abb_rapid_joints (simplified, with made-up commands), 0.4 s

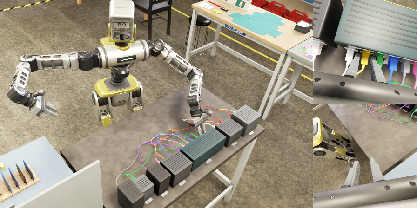R joints 90 107 -85 92 136 -97 -90, 280 -459 228, 12 70 -70, 99 -17 0, 26. L joints 51 43 -53 92 39 -79 54, 572 279 61, 48 13 -87, 27 -96 1, 26. Torso joints 445. Base. Camera 1483 -566 1289, -66 38 -65, 44 89 8
T_ROB_R: MoveAbsJ [89.5,107.0,-84.7,92.4,135.8,-96.8,-90.1], v10, fine, tool0;
T_ROB_R: g_MoveTo 25.8;
T_ROB_L: MoveAbsJ [50.6,43.1,-53.2,91.8,38.6,-79.3,54.0], v10, fine, tool0;
T_ROB_L: g_MoveTo 25.8;
Set_torso [445.1];
Set_base [0.0,0.0,0.0];

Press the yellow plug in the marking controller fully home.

T_ROB_L: MoveAbsJ [51.7,45.6,-51.4,99.7,40.7,-85.6,56.2], v100, fine, tool0;
